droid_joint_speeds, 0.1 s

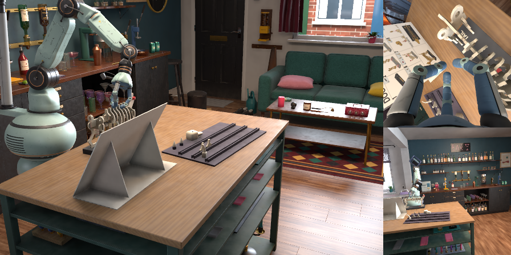R joints 75 20 112 -37 56 -62, -27 -454 212, -57 -10 -82, 80 15 -58, 19, tips 0 -10 147, 19 10 147, -18 10 147. Torso joints 307. Base. Camera -1413 -1530 683, 85 43 -32, 45 -89 0

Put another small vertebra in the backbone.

[0.04, 0.34, -0.37, -0.14, -0.39, -0.53, 0.87, 0.000, 0.000, 0.000, 0.000, 0.000, 0.000, 0.000, 0.000, 0.000, 0.000, 0.000, 0.000, 0.00]
